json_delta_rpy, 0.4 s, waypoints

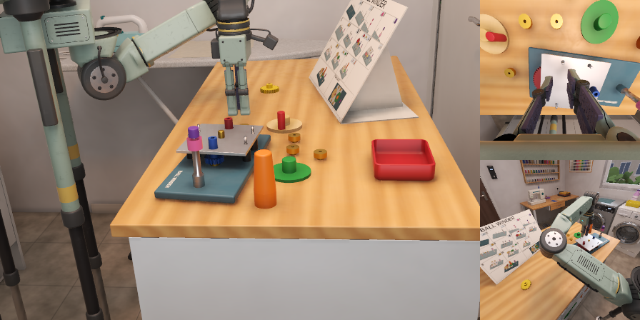R 500 -342 117, 1 0 -100, -37 -93 0, 26. Base. Camera 253 -1434 473, 20 90 -40, 97 -24 -6

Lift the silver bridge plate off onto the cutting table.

{"arm": {"position": {"x": -45.9, "y": -12.3, "z": -30.3}, "rotation": {"roll": 0.1, "pitch": 0.6, "yaw": -7.2}}}
